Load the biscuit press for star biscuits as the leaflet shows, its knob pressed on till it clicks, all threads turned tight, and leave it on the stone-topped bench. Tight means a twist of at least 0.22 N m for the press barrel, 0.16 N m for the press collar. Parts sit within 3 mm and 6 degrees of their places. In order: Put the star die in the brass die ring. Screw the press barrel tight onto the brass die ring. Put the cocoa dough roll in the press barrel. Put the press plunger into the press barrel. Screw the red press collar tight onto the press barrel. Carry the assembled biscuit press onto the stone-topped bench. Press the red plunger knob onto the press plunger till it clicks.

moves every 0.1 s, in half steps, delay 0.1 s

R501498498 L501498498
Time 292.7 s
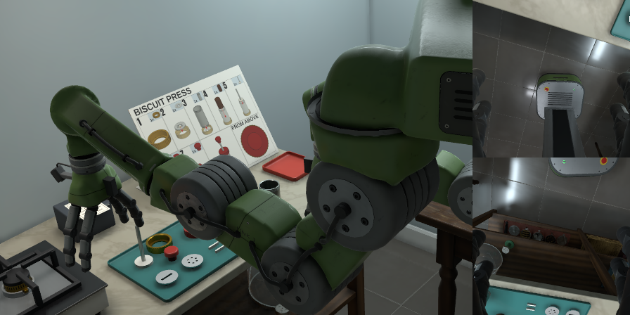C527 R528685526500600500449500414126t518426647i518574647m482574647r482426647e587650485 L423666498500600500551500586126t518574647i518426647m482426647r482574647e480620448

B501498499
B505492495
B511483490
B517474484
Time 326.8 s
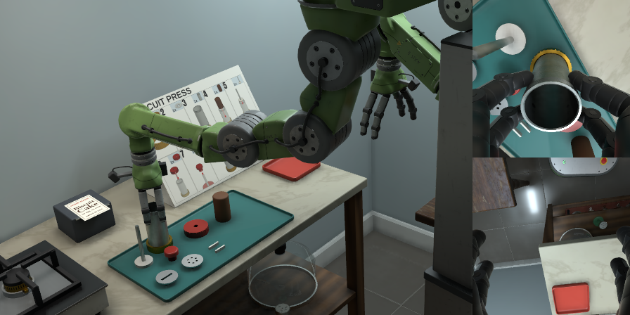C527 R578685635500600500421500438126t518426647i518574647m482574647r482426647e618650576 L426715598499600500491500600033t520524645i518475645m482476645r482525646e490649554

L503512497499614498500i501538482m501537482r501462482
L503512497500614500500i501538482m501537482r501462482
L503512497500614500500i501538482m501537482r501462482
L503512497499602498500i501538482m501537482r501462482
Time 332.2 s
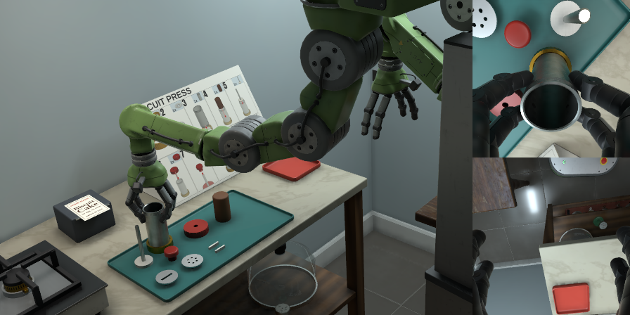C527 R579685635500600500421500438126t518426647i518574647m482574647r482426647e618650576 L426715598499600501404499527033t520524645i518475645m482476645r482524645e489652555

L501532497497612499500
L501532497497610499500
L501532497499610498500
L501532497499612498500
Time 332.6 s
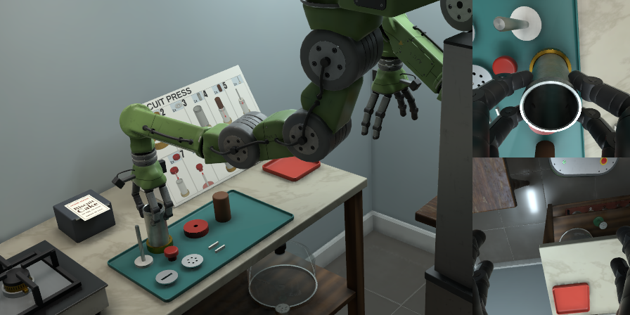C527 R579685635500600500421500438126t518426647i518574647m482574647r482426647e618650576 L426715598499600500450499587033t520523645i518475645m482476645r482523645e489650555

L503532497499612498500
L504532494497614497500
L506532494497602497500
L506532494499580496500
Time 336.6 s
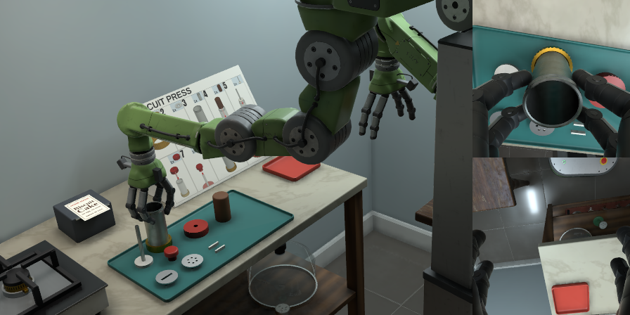C527 R577685635500600500421500438126t518426647i518574647m482574647r482426647e618650576 L426714598500600500561500579039t521528645i518473646m482476645r482526645e489645554

L504498499500468500500t499504500i500495500m500493500r500505500
L502498499500436500500t497498501i500505500m500504500r500496500
L500498500500420500500t498485497i500523494m500521494r500478494
L500500500500422500500t498473491i500538485m500537485r500463485
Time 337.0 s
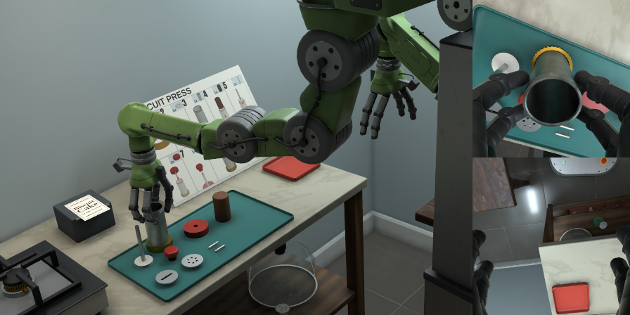C527 R578685635500600500421500438126t518426647i518574647m482574647r482426647e618650576 L426714598500600500536500593042t519529646i518472646m482474645r482527645e490646554

L502500499500450500500t500470488i500540481m500537482r500462482
hold
L503498497t499474490i500536484m500531485r500468485
L503500497500500500500t499479493i500530488m500525490r500474490
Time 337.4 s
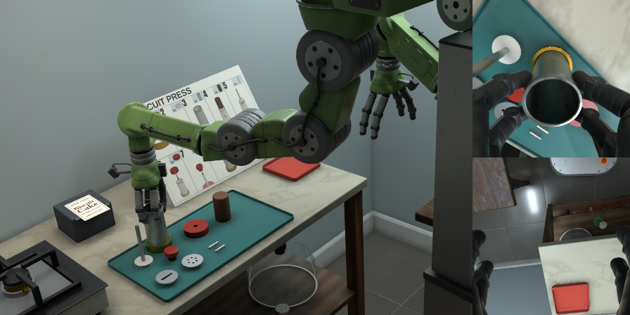C527 R578685635500600500421500438126t518426647i518574647m482574647r482426647e618650576 L426714598500600500507500600037t520527646i518474646m482479645r482523645e490648554

L502508499t499481494i500528490m500523491r500476491
L502518499
L504528499t499477492i500532487m500528488r500472488
L503536497500506500500t499475490i500536484m500531485r500469486
L501538497497534499500t499472489i500539482m500536482r500464482
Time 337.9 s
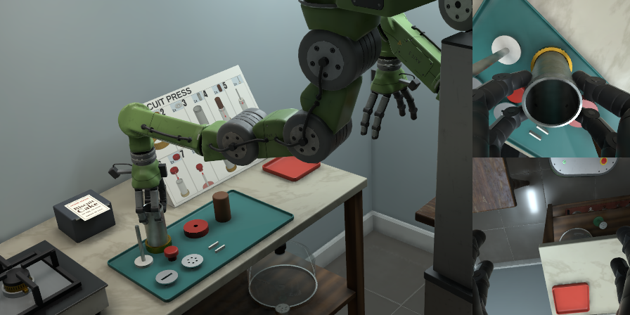C527 R578685635500600500421500438126t518426647i518574647m482574647r482426647e618650576 L426714598499600501507500600038t519527646i518474646m482479645r482523645e489648554

L501538497497564497500
L501536497499582496500m500535483r500465483
L505536496499582496500
L507536495499554496500
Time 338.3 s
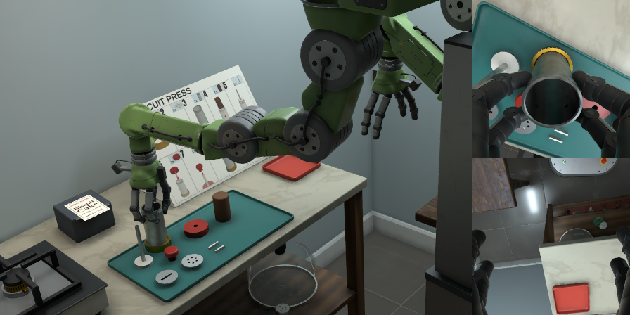C527 R579685635500600500421500438126t518426647i518574647m482574647r482426647e618650576 L425715598498600501541500591037t520527646i518474645m482479644r482522644e489647555

hold
hold
L508536493496504495500
hold
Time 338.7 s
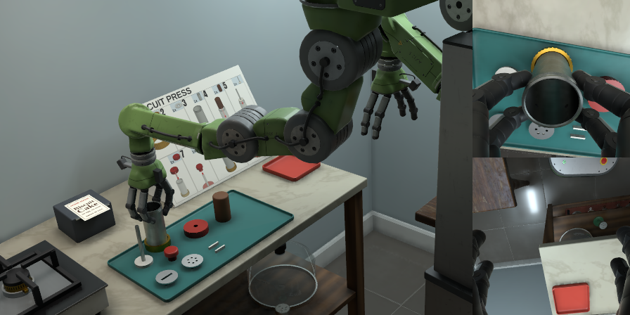C527 R578685635500600500421500438126t518426647i518574647m482574647r482426647e618650576 L425715599498600501560500580037t520527646i518474645m482479644r482522644e489646555

hold
L508516493t499479493i500531489m500527489r500473489
L508498493t500493498i500511497m500510497r500490497
L507496495t500501500i500500501m500499500r500501500
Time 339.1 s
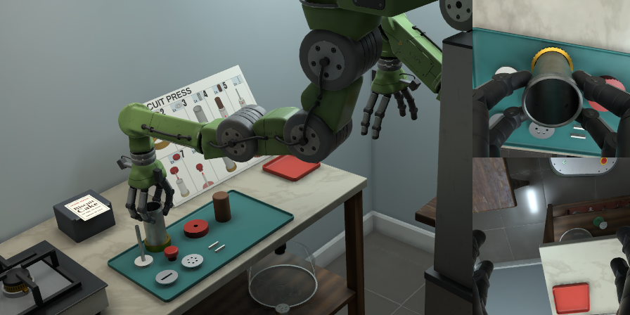C527 R578685635500600500421500438126t518426647i518574647m482574647r482426647e618650576 L425715598499600500561500579037t520527646i518474645m482479644r482522645e489646555

Lt500501500i500499500
Lt500501500i500499500m500499500r500501500
L505498496500496500500t500501500i500498500m500499500r500501500
L503498497500468500500t499504500i500496500m500493500r500506500
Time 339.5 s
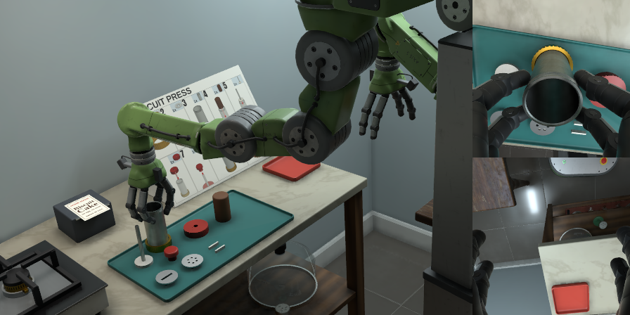C527 R577685635500600500421500438126t518426647i518574647m482574647r482426647e618650576 L426714598500600499562500579042t520530646i518471646m482477645r482525645e489646554

L502498499500436500500t498497500i500506499m500503500r500496500
L500498500500420500500t498484496i500523493m500520494r500479494
L500498500501422502500t499472491i500538485m500536486r500463485
L501498497501448502500t500470489i500541481m500536483r500463482
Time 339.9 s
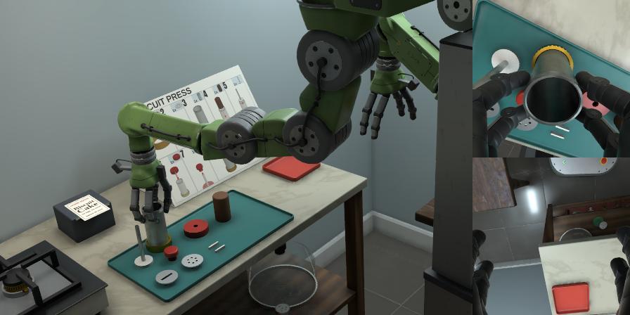C527 R578685635500600500421500438126t518426647i518574647m482574647r482426647e618650576 L426714598500600500529500596042t519530646i518472646m482478645r482524645e489647554

Lm500533483
L504498499t499474490i500537483m500529486r500468485
L502500499t499480494i500529489m500521492r500476491
L502508499
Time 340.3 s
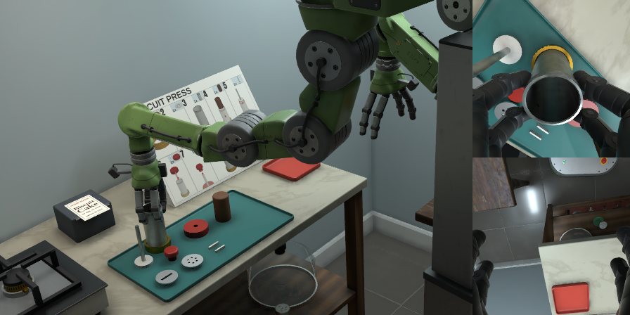C527 R578685635500600500421500438126t518426647i518574647m482574647r482426647e618650576 L426714598500600500506500600039t520528646i518473646m482481644r482521645e490648554

L502518499i500530489
L504528499t499479493i500532488m500524490r500474489
L504536499499506498500t499476491i500536485m500527487r500470486
L504538499499534498500t499473490i500538483m500532484r500466484
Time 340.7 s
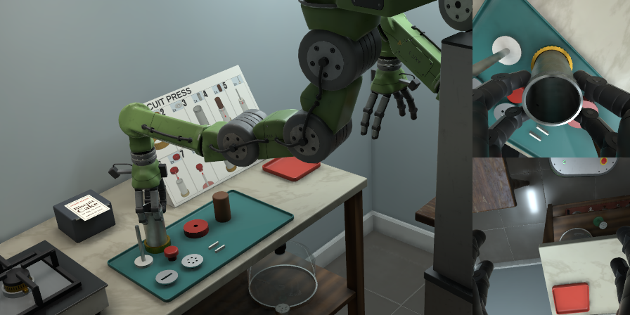C527 R578685635500600500421500438126t518426647i518574647m482574647r482426647e618650576 L426715598499600500506500600040t520528646i518473646m482481644r482522645e489648554

L501536497499564496500t499472489i500540482m500533483r500465483
L504536499499582496500r500466483
L503536497497582497500
L507536495497554497500
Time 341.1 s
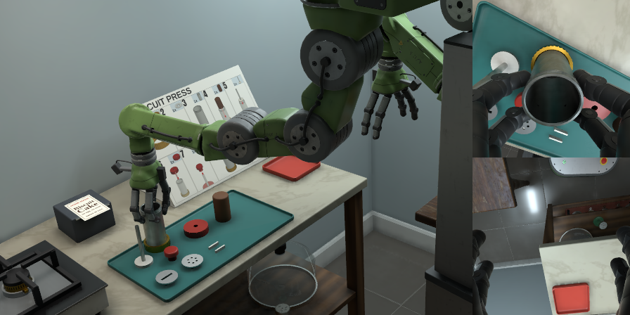C527 R579685635500600500421500438126t518426647i518574647m482574647r482426647e618650576 L425715598498600501541500591039t521528645i518473645m482482643r482520644e489647555

hold
L508536493498506494500
hold
hold
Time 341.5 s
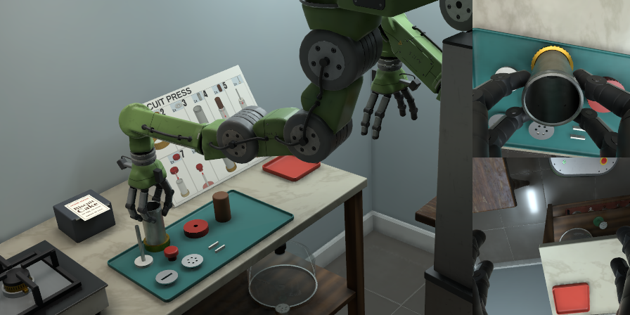C527 R578685635500600500421500438126t518426647i518574647m482574647r482426647e618650576 L425715599498600501560500580039t521528645i518473645m482482643r482520644e489647555

L510514492t498479493i500531488m500525489r500474488
L510498492t499493498i500511497m500509497r500491497
L507494495t500501500i500500501m500499500r500501500
L503496497499502498500t500501500i500499500m500498500r500501500
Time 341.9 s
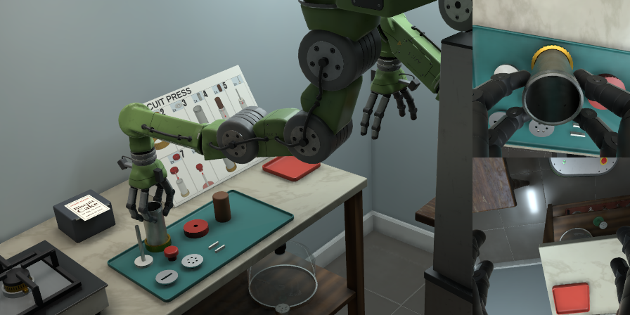C527 R578685635500600500421500438126t518426647i518574647m482574647r482426647e618650576 L426715598499600500561500579040t521528645i518472645m482482644r482520644e489647554

Lt500501500i500499500m500498500r500501500
L505496496500496500500t500501500i500499500m500498500r500502500
L504496499500468500500t499504500i500496500m500493501r500506500
L502498499500436500500t497502501i500498501m500497503r500504502
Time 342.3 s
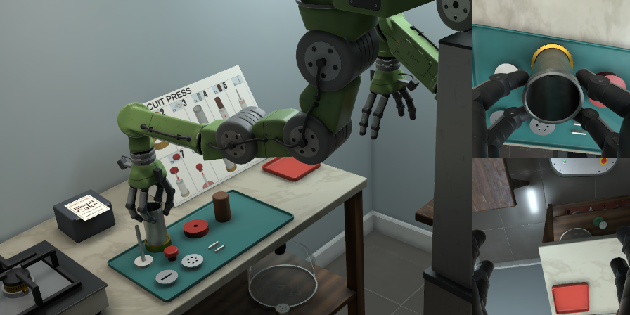C527 R578685635500600500421500438126t518426647i518574647m482574647r482426647e618650576 L426714598500600500561500579045t521531646i518470646m482479644r482523645e490647554

L500500500500420500500t497495500i500507499m500503501r500495500
L500500500500422500500t498482496i500525493m500522493r500476493
L501498497500450500500t499471490i500539484m500536483r500463483
L503498497500480500500t500470489i500541481m500534482r500465482
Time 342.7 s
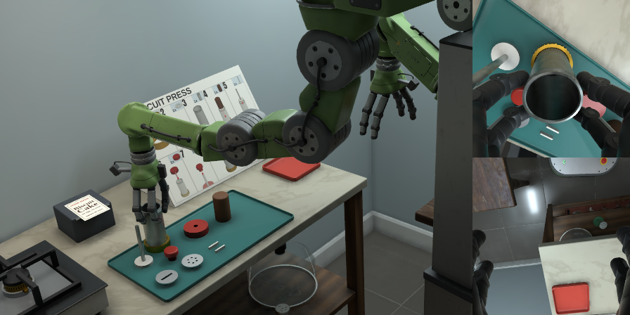C527 R578685635500600500421500438126t518426647i518574647m482574647r482426647e618650576 L426714598500600500515500599044t518531646i518471646m482481645r482520645e490648554

Li500541481m500528485r500471485
L502500499t500477492i500534487m500520491r500479491
L502508499t499480494i500531489m500516493r500484493
L502518499
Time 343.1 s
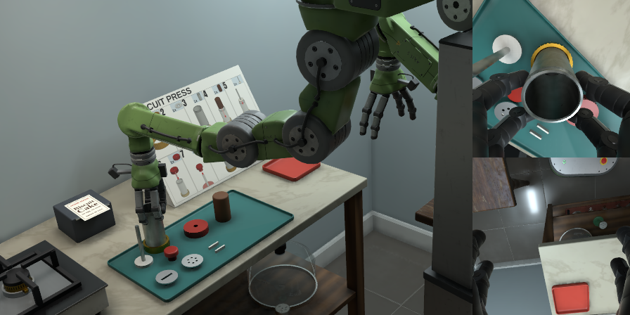C527 R578685635500600500421500438126t518426647i518574647m482574647r482426647e618650576 L426714598500600500506500600043t519530646i518471646m482485643r482516644e490649554

L502528499t499478493i500533487m500518492r500482492
L504536499500506500500t499475492i500537485m500522490r500478490
L503536497499534498500t499473490i500539483m500528485r500472485
L501536497497564497500t499472489i500540482m500529484r500470483
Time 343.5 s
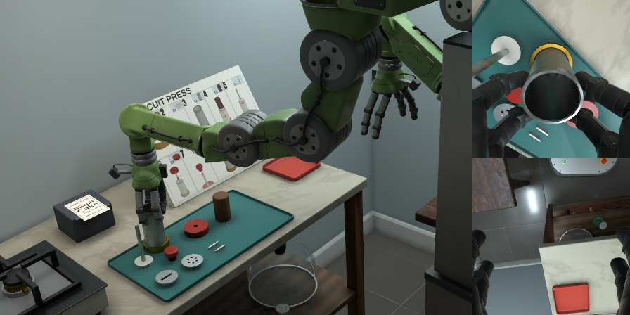C527 R579685635500600500421500438126t518426647i518574647m482574647r482426647e618650576 L426715598499600501508499600043t519530646i518471645m482485643r482515643e489649554

L502534499497582497500m500528485r500470484
L506534498499580496500i500540483
L507534495498554494500
L509532495498524494500
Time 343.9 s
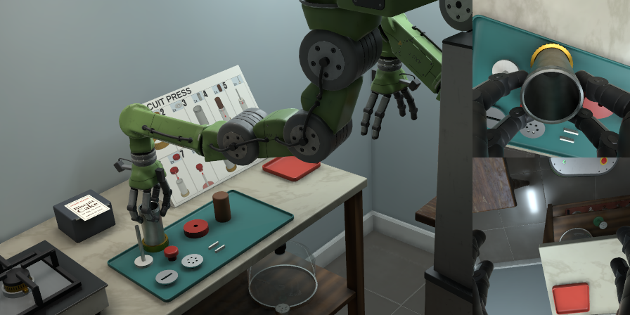C527 R578685635500600500421500438126t518426647i518574647m482574647r482426647e618650576 L425715598498600501553500585043t520529645i518470645m482486642r482514643e489648555

Lm500521488r500481489
hold
L506524498
L506516498e499492503
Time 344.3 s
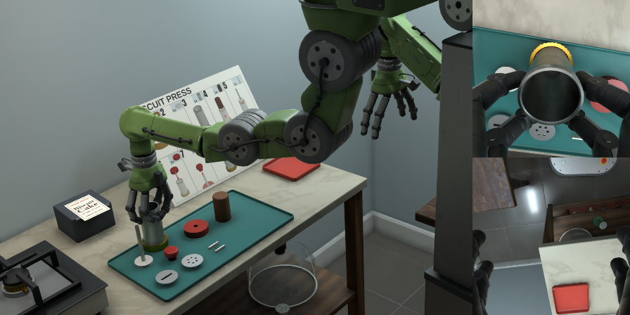C527 R578685635500600500421500438126t518426647i518574647m482574647r482426647e618650576 L425716598498600501561500579044t520529645i518469645m482493640r482506640e489648554

L506506498t499479493i500533489m500515492r500486492
L506496500t500493499i500512498m500505498r500495498
L506488500t500501500i500500501m500499500r500501500
L506486498t500501500i500499500m500499500
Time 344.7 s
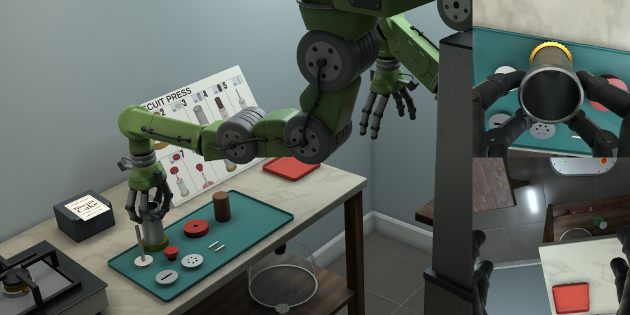C527 R577685635500600500421500438126t518426647i518574647m482574647r482426647e618650576 L425716598499600500561500579045t520530645i518469646m482493641r482506641e490647554

L505490496t500501500i500499500m500498500r500501500
Lt500501500i500499500m500498500r500502500
L504496499t499505500i500495500m500491502r500510502
Lt499509500i500492500m500477504r500524504
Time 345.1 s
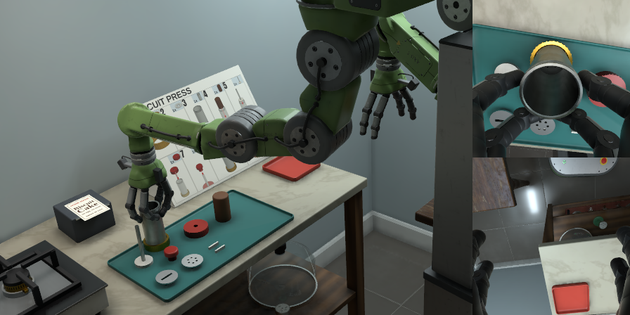C527 R578685635500600500421500438126t518426647i518574647m482574647r482426647e618650576 L426714598500600500562500579050t520533646i518466646m482490641r482508641e490646554

Lt499507501i500494501m500470505r500532505
Lt499503501i500498501m500478504r500528504
Lt499498501i500502501m500491502r500511502
L504494499t500496501i500504500r500500501
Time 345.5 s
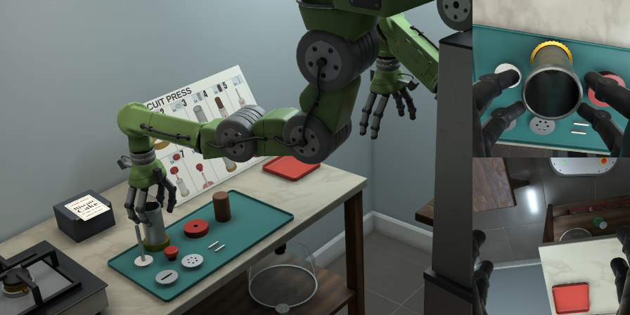C527 R578685635500600500421500438126t518426647i518574647m482574647r482426647e618650576 L426714598500600500562500579063t519540646i518460647m482463646r482539646e489646554

L504474499t500497500
L504450501
L515428507
L530420517t500497500i500503500m500503500r500497500
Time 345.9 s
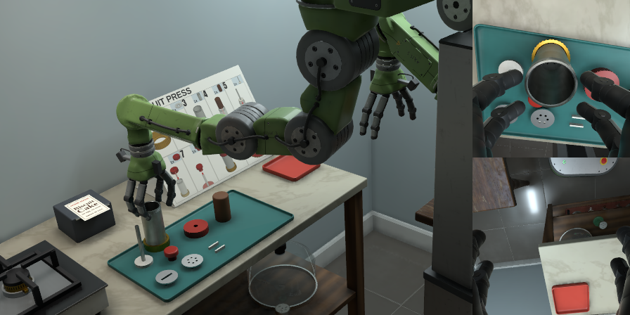C527 R578685635500600500421500438126t518426647i518574647m482574647r482426647e618650576 L426709598500600500562500579057t519536647i518463647m482464647r482537647e490644554

L555432533t500495500i500505500m500505500r500495500
L577456549i500505500m500505500r500495500
L591484556t500496499i500506499m500506499r500494499
L593504558t500488497i500517496m500517496r500483496
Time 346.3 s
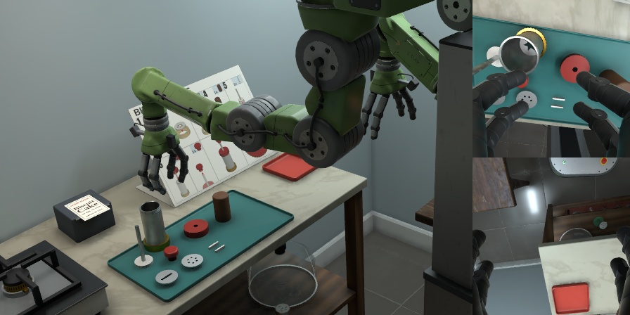C527 R578685635500600500421500438126t518426647i518574647m482574647r482426647e618650576 L438696606500600500562500579048t519532647i518468647m482468647r482532647e496641555

L593520556499498498500t500497499i500505499m500505499r500495499
L590528555t500502501i500497501m500497501r500503501
L582536551i500492502
L571538542
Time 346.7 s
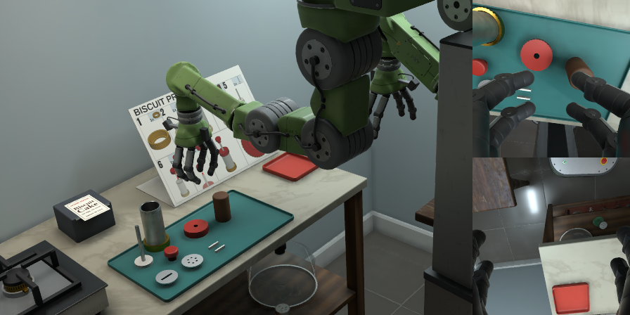C527 R578685635500600500421500438126t518426647i518574647m482574647r482426647e618650576 L457700618500600500561500579039t519528646i518473646m482474646r482527646e505645558

L553536530500498500500
L535528519
L516516509
hold
